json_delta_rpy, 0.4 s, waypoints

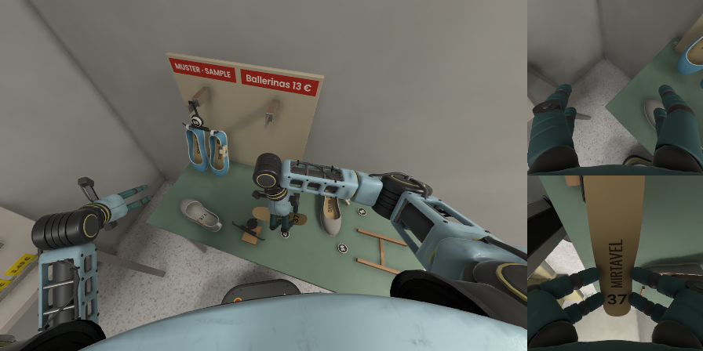R 332 -117 142, -23 -30 -93, 87 -50 -5, 32, tips 19 -24 109, 19 24 110, -19 24 109, -19 -21 109. L 431 390 201, 67 22 -71, 31 -95 0, 112, tips 19 66 131, 19 -66 131, -19 -66 131, -19 66 131. Base. Camera 125 -8 687, 58 -7 -81, -12 -99 0

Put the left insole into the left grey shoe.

{"right": {"position": {"x": -8.0, "y": 44.0, "z": 11.9}, "rotation": {"roll": -3.3, "pitch": -1.6, "yaw": -8.9}, "grip": 0.15, "thumb": {"thumb_x": 0.0, "thumb_y": 3.9, "thumb_z": -2.1}, "index": {"index_x": 0.0, "index_y": -8.0, "index_z": -4.0}, "middle": {"middle_x": 0.0, "middle_y": -8.0, "middle_z": -4.1}, "ring": {"ring_x": 0.0, "ring_y": 8.9, "ring_z": -5.0}}, "left": {"position": {"x": 0.0, "y": -0.6, "z": 0.2}, "middle": {"middle_x": 0.0, "middle_y": -0.1, "middle_z": -0.1}, "ring": {"ring_x": 0.0, "ring_y": 0.1, "ring_z": 0.0}}, "base": {"forward": 0.1, "left": 0.4, "turn_left": 0.0}}
